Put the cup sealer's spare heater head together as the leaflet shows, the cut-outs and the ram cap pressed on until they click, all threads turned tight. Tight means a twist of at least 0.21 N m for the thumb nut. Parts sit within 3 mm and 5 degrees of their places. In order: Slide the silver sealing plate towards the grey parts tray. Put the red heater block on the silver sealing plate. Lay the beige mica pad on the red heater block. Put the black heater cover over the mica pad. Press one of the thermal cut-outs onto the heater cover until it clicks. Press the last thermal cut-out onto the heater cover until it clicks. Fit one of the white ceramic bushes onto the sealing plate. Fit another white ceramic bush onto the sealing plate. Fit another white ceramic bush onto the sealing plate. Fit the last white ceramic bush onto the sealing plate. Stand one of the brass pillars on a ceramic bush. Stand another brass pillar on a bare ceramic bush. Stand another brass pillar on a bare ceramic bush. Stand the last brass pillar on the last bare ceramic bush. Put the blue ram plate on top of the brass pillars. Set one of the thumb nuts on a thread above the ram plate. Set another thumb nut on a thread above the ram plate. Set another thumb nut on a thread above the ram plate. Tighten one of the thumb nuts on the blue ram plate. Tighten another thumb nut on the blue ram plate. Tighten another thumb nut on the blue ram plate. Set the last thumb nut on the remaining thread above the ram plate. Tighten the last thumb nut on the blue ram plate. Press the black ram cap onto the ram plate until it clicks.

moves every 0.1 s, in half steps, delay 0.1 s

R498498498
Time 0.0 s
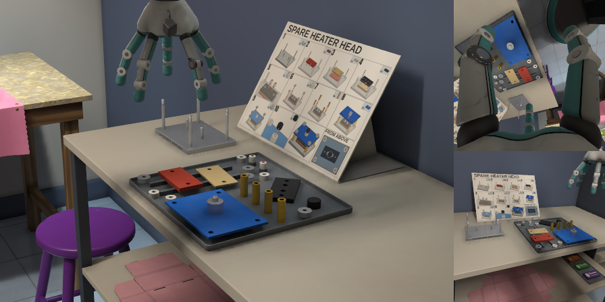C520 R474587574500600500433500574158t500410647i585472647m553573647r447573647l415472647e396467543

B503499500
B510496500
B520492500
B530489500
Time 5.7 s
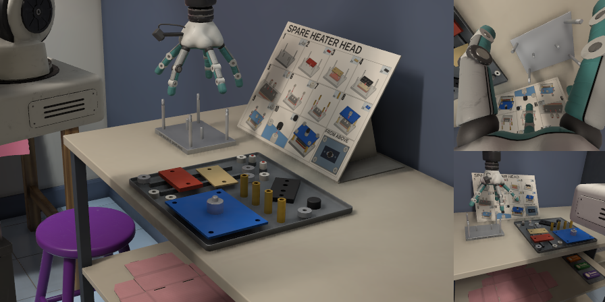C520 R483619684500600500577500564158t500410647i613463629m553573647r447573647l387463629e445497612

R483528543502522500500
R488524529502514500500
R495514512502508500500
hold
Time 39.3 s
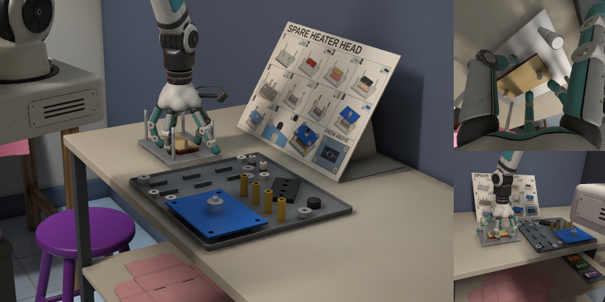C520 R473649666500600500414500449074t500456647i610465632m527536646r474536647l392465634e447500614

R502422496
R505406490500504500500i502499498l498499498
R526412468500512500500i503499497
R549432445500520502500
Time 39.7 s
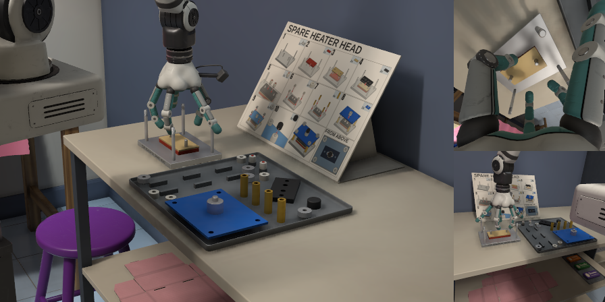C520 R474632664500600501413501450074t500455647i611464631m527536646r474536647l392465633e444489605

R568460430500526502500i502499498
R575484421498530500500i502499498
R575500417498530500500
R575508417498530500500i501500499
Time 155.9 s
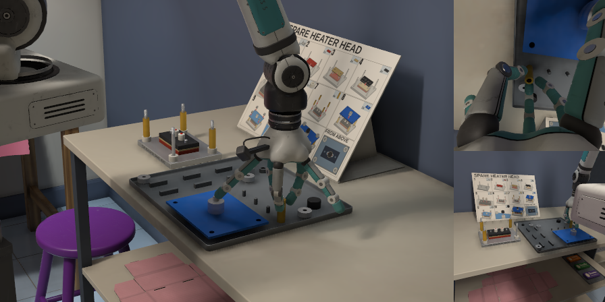C520 R526644575500600500526500596022t500481647i613463629m511515647r489515647l387463629e478492564

Rt500504500m498497500r503496499
Rt500505500m497496500r504495499
Rt500505500m497496500
Rt500505500m497496500r503496500
Rt500500499m497495500r500500499
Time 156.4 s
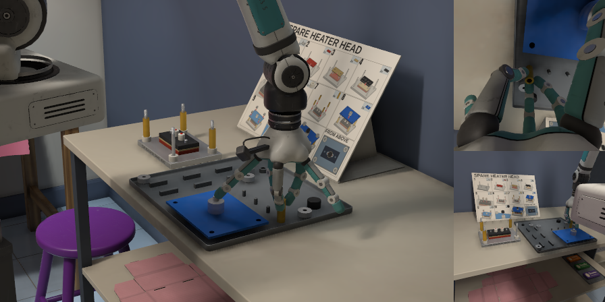C520 R526644575500600500526500596013t500485647i613463629m508512647r491511647l387463629e478492564

Rt500504498m498497498r502497498l500500501
Rt500511493i496501503m495493494r506493494l503501503
Rt500516491i494502505m493491492r508490493l506502505
R500494500t500512493i494502505m495492494r506492495l506502505
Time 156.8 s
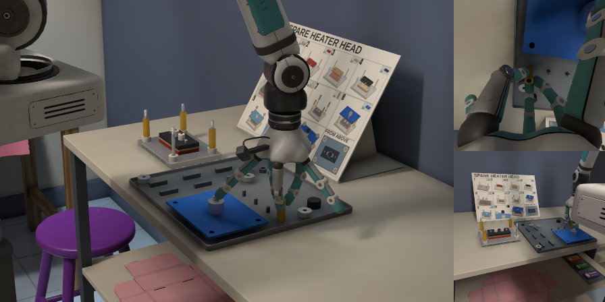C520 R526644575500600500526500596011t500486646i609464632m507511646r493511646l390464631e478492564

R500486500i494502505r505491495l506502505
R494474504t500511494i494502505l506502505
R487464511i494502505l506502505
R476458529i494502504l506502504
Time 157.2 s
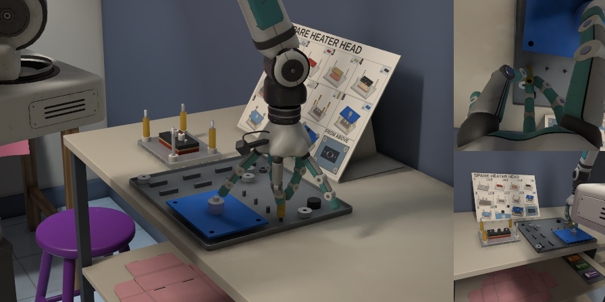C520 R525640576500600500526500596011t500486646i603466637m507511646r493511646l397467637e475489564

R459458553i494502504l506502504
R446460569i494502504l507502504
R440462578i494502504l507502504
R439464580t500512493r505491494l507502504
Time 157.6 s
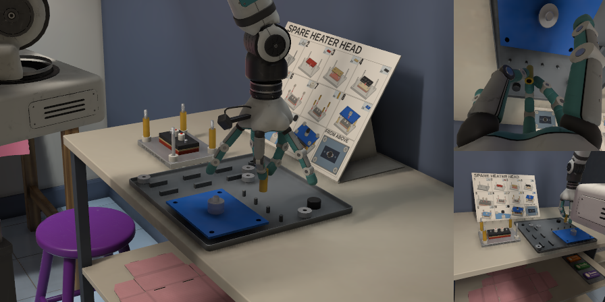C520 R515631590501600499526500596011t500486646i596469642m507511646r493511646l405469642e465482570

R439466580t500513492i498501501m494490493r506489493l506502503
R439468582t500515491m493489493r507488493
R437468582502498502500r507488492
R437470582i499500500
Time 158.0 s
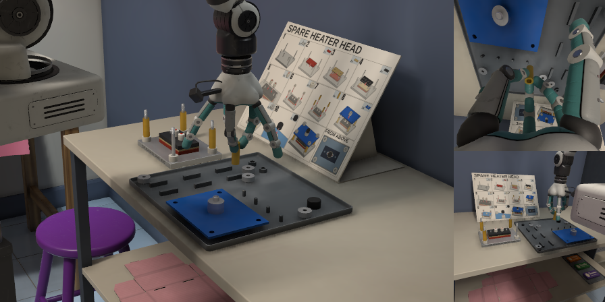C520 R501625607501600499526500597010t500486646i594470643m507511646r493510646l410471645e454477577

R437470580i498501501
R437472580
R439472582t500516490i497501501
R439474584
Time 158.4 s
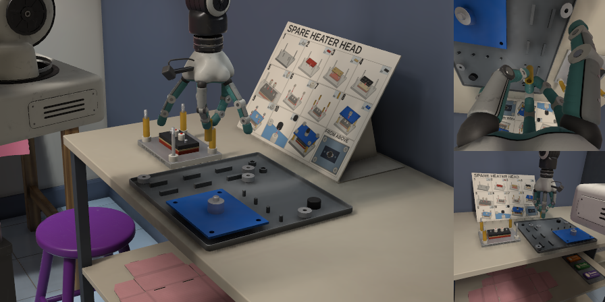C520 R487619625501600500526500597010t500486646i591471644m507511646r493510646l410471645e445474582

R437476582
R440482578
R446486569
R457494555
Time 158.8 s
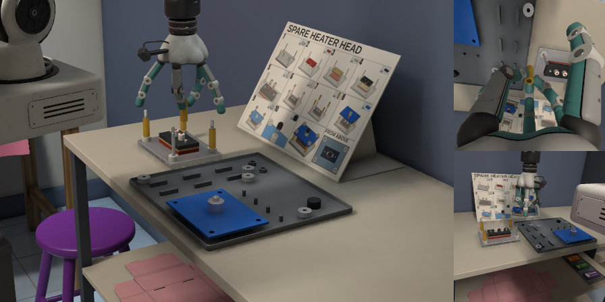C520 R474615642500600500526500597010t500487646i590471645m507511646r493510646l410471645e438474587

R472502536
R485506519
R494504506
Rm494488492r506488492
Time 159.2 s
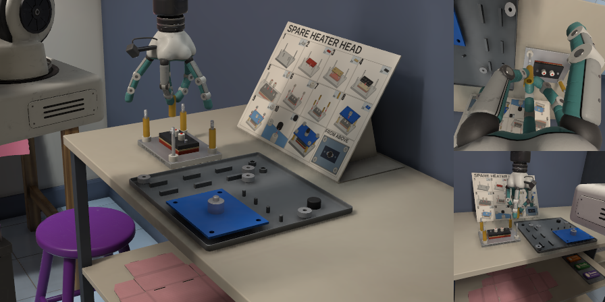C520 R470616647500600500526500597010t500487646i590471645m507511646r493510646l410471645e437475590

hold
hold
hold
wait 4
R500514498498500498500
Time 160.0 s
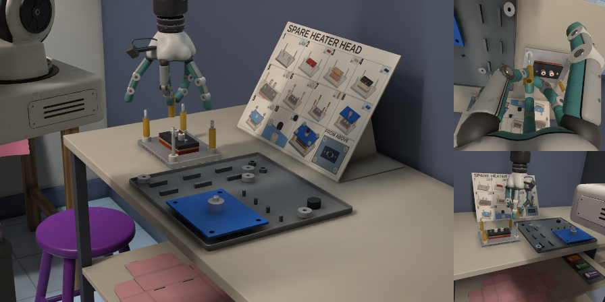C520 R470616647500600500526500597010t500486646i590471645m507510646r493510646l410471645e437475590

R502528500496500496500
R502528500496500496500
R502520498
R500518498
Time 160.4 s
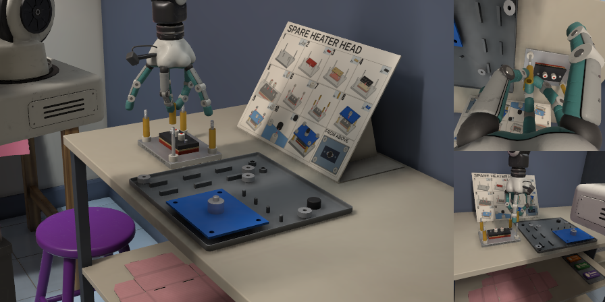C520 R470621648502600497526502597010t500486646i590471645m507510646r493510646l410471645e438478595

R500522496
R500534498
R500548498
R500556498r505487493
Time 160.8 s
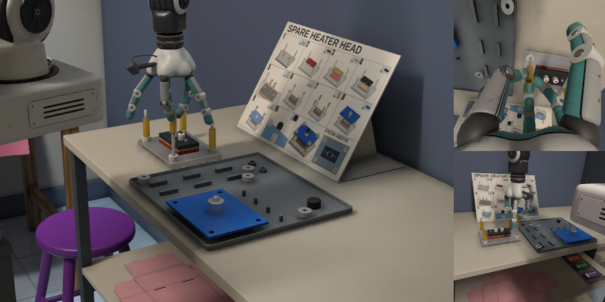C520 R470628648502600497526502597010t500486646i590471645m507510646r493510646l410471645e441483599

R500556496
R500540496
R500524496
hold
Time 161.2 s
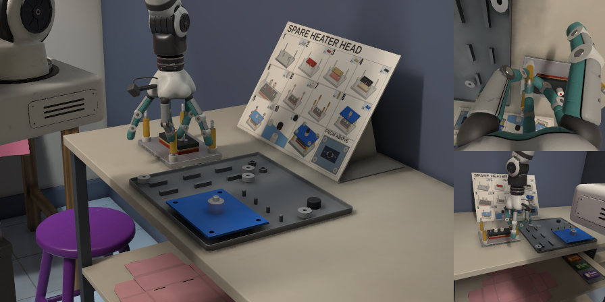C520 R470639648502600497526502597010t500486646i590471645m507510646r492510646l410471645e444488604

hold
R500498498
hold
hold
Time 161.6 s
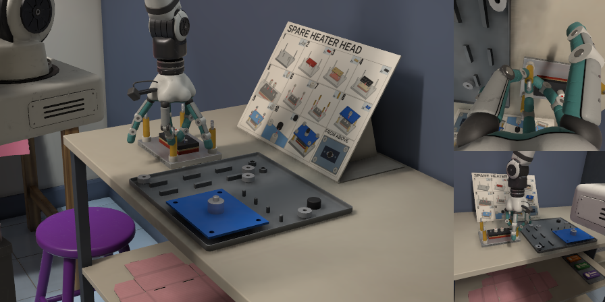C520 R470639648502600498526502597010t500486646i590471645m507510646r492510646l410471645e444488605

Rt500510495m497493496r504492495
Rt500502499m499499499r501499499
Rt500499500m500501500r500501500
Rr499501500
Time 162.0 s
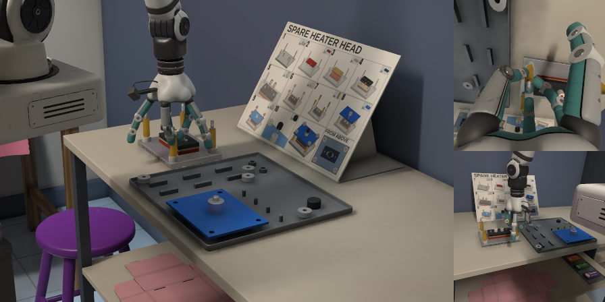C520 R470639648502600498526502597013t500485647i590471645m507512646r492511647l410471645e444488605

Rt500500499m501500500
Rt500499500m501501500r499501500
Rt500496500m503503500r497503500
Rt500491500i510496494m505507500r495507500l490497494
Rt500489500i513496492m507509500r494509500l487496492
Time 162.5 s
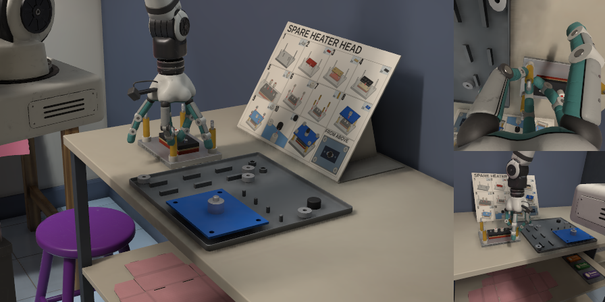C520 R470639648502600498526502597018t500482647i590471645m509514646r490513646l410471645e444488605

Ri513496492m506508500r495509500l487496492
Ri511497493l489496492
Ri508497494l491497494
R500490498i507497494l493498494
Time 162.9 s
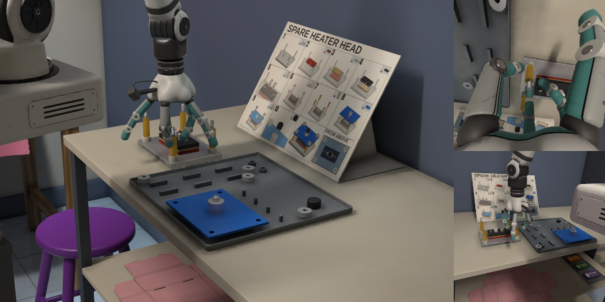C520 R470639648502600498526502597038t500472647i605466635m515522646r484522646l395466635e444488605

R500470498i506498495l494498495
R501448490
R508434471500502500500i503499498l497499498
R515438447l496499496
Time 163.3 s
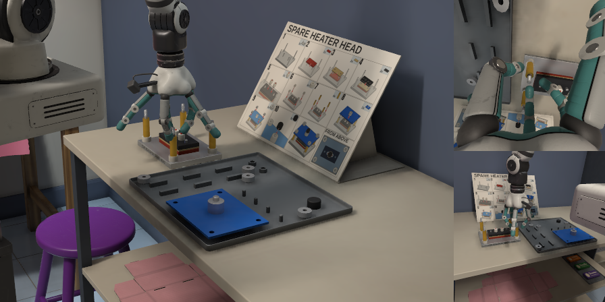C520 R471632646502600498526502597040t500472647i612464630m516523646r484523646l390464632e441482598

R525460420502502502500l498499498
R532482400502504502500
R534496394500504500500
R534504394500504500500
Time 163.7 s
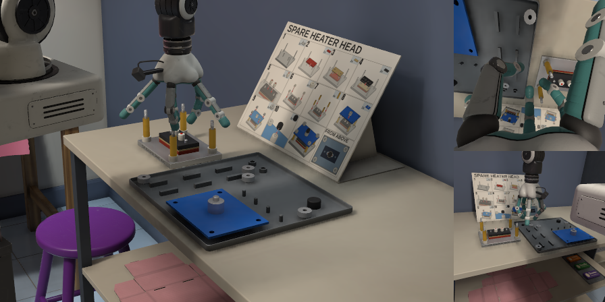C520 R477625629501600499528501596040t500472647i613463629m516523646r484523646l387463629e443475586

R534508394500504500500
R534512394500506500500
R532514396
R532518396500504500500
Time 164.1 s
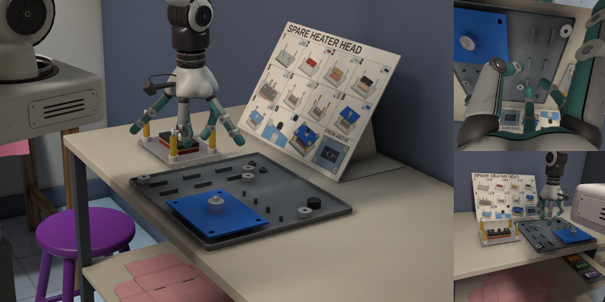C520 R484627607501600500531500595040t500472647i613463629m516523646r484523646l388463629e449474577

R532522396500504500500
R532526398500504500500
R529526410500504500500
R522528427
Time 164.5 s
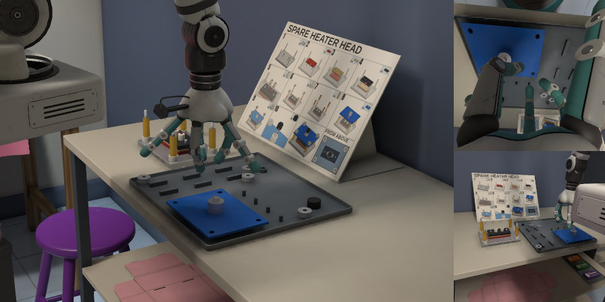C520 R492632586500600501534499594040t500472647i613463629m516523646r484523646l388463629e457476568

R515526451498502498500
R508522471
hold
R500502496
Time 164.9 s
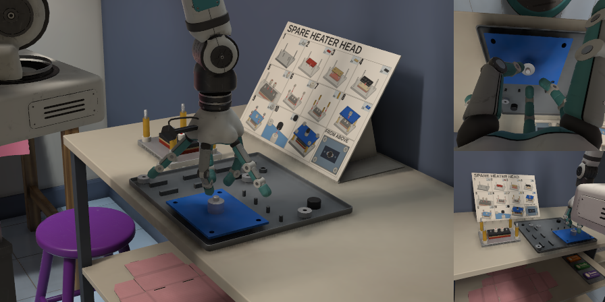C520 R495637577500600500535500594040t500472647i613463629m516523646r484523646l388463629e463479566

R500498500500500500500
hold
R498498498
hold
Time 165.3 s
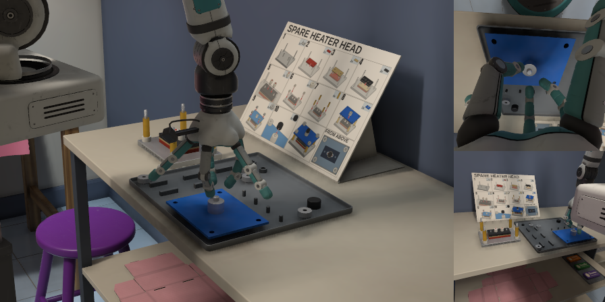C520 R495637577500600500535500594040t500472647i613463629m516523646r484523646l388463629e463479566

hold
hold
R500512498
R500526498
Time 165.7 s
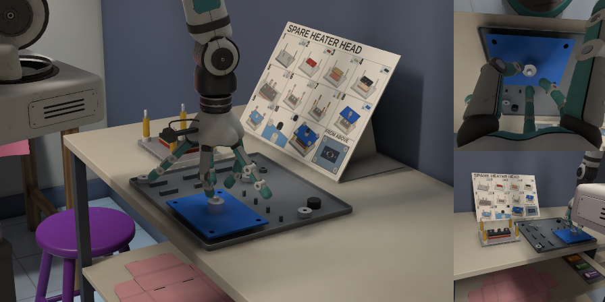C520 R495638577500600500535500594040t500472647i613463629m516523646r484523646l388463629e464479566

R500532498
R498530498
R498526498
R500520500
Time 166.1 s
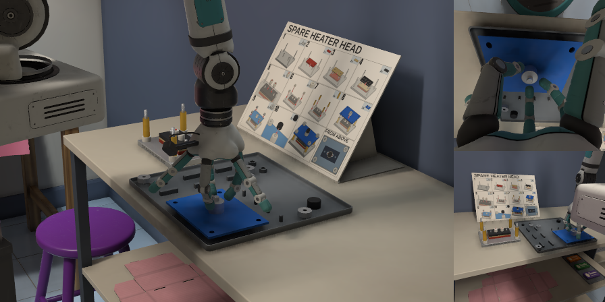C520 R495645577500600500535500594040t500472647i613463629m516523646r484523646l388463629e469484568

hold
R498502498
hold
hold
